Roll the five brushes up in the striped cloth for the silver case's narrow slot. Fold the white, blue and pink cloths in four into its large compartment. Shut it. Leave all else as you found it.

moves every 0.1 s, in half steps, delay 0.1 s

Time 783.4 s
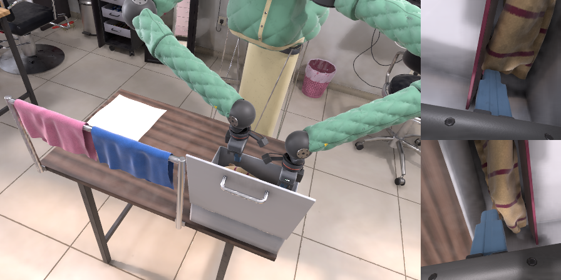C544 R547697434513599507465511407000e453606516 L583710409496599489535512593000e690586437

R519532510510500491500
R510536508506500492500
R503536505
R499528502e519524495
R501520504e519516493
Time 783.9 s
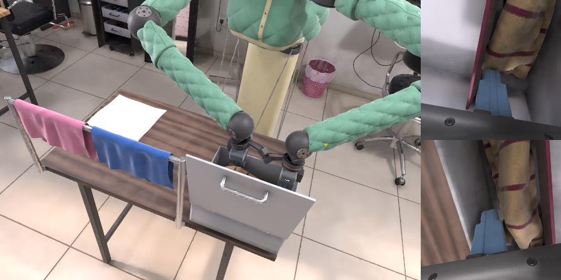C544 R551706435520597514466521408000e457615517 L583710409496599489535512593000e690586437

R500508502
hold
hold
R499496502
hold
hold
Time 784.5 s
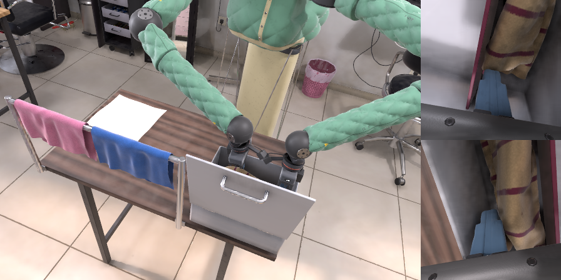C544 R551709435520597514466520408000e458616517 L583710409496599489535512593000e690586437

hold
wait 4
R498496500
R497496497498500500500
R496498493496500501500
R496498491496500501500
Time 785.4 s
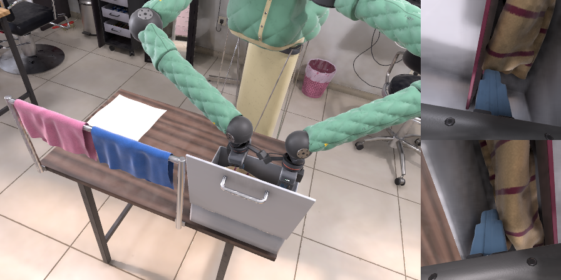C544 R551709435520597514465520408000e458616516 L583710409496599489535512593000e690586437

R496496491494500501500
R496496491494500501500
R493496489495500503500
R493496489
R495496489494500501500
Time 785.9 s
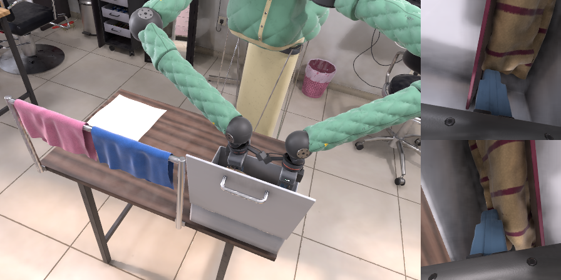C544 R550709432519598509465516408000e458616516 L583710409496599489535512593000e690586437

R495498489494500501500
R496496491494500501500
R496496493
R497496495496500501500
hold
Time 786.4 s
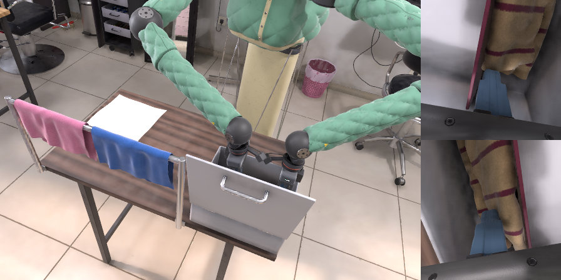C544 R548709428517598506465512407000e458615516 L583710409496599489535512593000e690586437

R500498500
hold
hold
hold
hold
R499488504 L499488504
